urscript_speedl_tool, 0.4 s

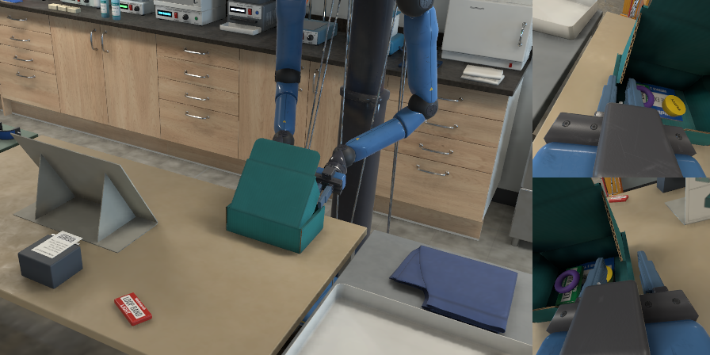R -19 896 1736, -46 30 -84, -87 4 49, 52. L 179 896 1629, -44 30 -85, -89 -4 45, 18. Base. Camera 1007, 1 45 89, 100 -3 0

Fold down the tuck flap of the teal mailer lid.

speedl(in_tool([0.046, -0.025, -0.141, 0.00, -0.14, -0.04]), a=5) # right
rq_move(115) # right
speedl(in_tool([0.006, -0.042, -0.101, 0.00, -0.22, 0.03]), a=5) # left
rq_move(205) # left
set_base([0.000, 0.000, 0.000])
